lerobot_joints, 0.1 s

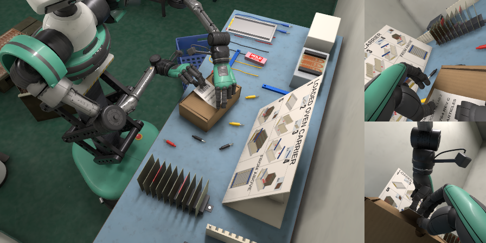R joints 52 -3 -89 87 -58 -106 86, 488 104 95, 87 -26 -42, 40 -12 91, 3, tips 16 35 125, 24 53 125, 7 53 125, -10 42 56, -22 41 51. L joints 80 46 -76 93 95 -42 -21, 578 61 91, 13 -22 -97, -49 83 -26, 35, tips 15 -23 124, 24 -73 126, 7 -73 125, -10 -41 66, -21 -40 60. Torso joints 237. Base. Camera 758 -618 961, -25 51 -82, 91 41 -3
{"right_j1.pos": 52.2, "right_j2.pos": -3.1, "right_j3.pos": -89.4, "right_j4.pos": 87.1, "right_j5.pos": -58.4, "right_j6.pos": -105.8, "right_j7.pos": 85.7, "right_grip.pos": 3, "right_thumb_x.pos": 15.7, "right_thumb_y.pos": 35.0, "right_thumb_z.pos": 125.1, "right_index_x.pos": 24.2, "right_index_y.pos": 53.2, "right_index_z.pos": 125.3, "right_middle_x.pos": 6.6, "right_middle_y.pos": 53.4, "right_middle_z.pos": 125.3, "right_ring_x.pos": -9.9, "right_ring_y.pos": 41.8, "right_ring_z.pos": 56.3, "right_little_x.pos": -22.1, "right_little_y.pos": 41.5, "right_little_z.pos": 50.7, "left_j1.pos": 80.4, "left_j2.pos": 45.8, "left_j3.pos": -75.9, "left_j4.pos": 92.7, "left_j5.pos": 94.6, "left_j6.pos": -42.4, "left_j7.pos": -21.4, "left_grip.pos": 36, "left_thumb_x.pos": 15.0, "left_thumb_y.pos": -23.3, "left_thumb_z.pos": 123.6, "left_index_x.pos": 24.1, "left_index_y.pos": -72.8, "left_index_z.pos": 125.8, "left_middle_x.pos": 6.6, "left_middle_y.pos": -72.9, "left_middle_z.pos": 124.9, "left_ring_x.pos": -9.7, "left_ring_y.pos": -40.6, "left_ring_z.pos": 66.1, "left_little_x.pos": -21.2, "left_little_y.pos": -39.6, "left_little_z.pos": 59.7, "t1.pos": 236.9, "forward.pos": 0.0, "left.pos": 0.0, "turn_left.pos": 0.0}

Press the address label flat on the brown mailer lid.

{"right_j1.pos": 51.8, "right_j2.pos": -3.4, "right_j3.pos": -89.0, "right_j4.pos": 87.8, "right_j5.pos": -59.1, "right_j6.pos": -106.0, "right_j7.pos": 84.7, "right_grip.pos": 18, "right_thumb_x.pos": 14.7, "right_thumb_y.pos": 28.3, "right_thumb_z.pos": 124.1, "right_index_x.pos": 24.2, "right_index_y.pos": 61.4, "right_index_z.pos": 125.3, "right_middle_x.pos": 6.6, "right_middle_y.pos": 61.7, "right_middle_z.pos": 125.3, "right_ring_x.pos": -9.9, "right_ring_y.pos": 40.3, "right_ring_z.pos": 60.8, "right_little_x.pos": -22.1, "right_little_y.pos": 40.4, "right_little_z.pos": 53.3, "left_j1.pos": 78.9, "left_j2.pos": 45.4, "left_j3.pos": -76.3, "left_j4.pos": 92.2, "left_j5.pos": 94.6, "left_j6.pos": -40.9, "left_j7.pos": -22.6, "left_grip.pos": 43, "left_thumb_x.pos": 15.3, "left_thumb_y.pos": -17.1, "left_thumb_z.pos": 124.8, "left_index_x.pos": 24.1, "left_index_y.pos": -72.9, "left_index_z.pos": 125.8, "left_middle_x.pos": 6.2, "left_middle_y.pos": -72.1, "left_middle_z.pos": 125.1, "left_ring_x.pos": -9.8, "left_ring_y.pos": -40.6, "left_ring_z.pos": 66.2, "left_little_x.pos": -20.9, "left_little_y.pos": -39.6, "left_little_z.pos": 59.8, "t1.pos": 235.7, "forward.pos": 0.1, "left.pos": 0.2, "turn_left.pos": 0.0}
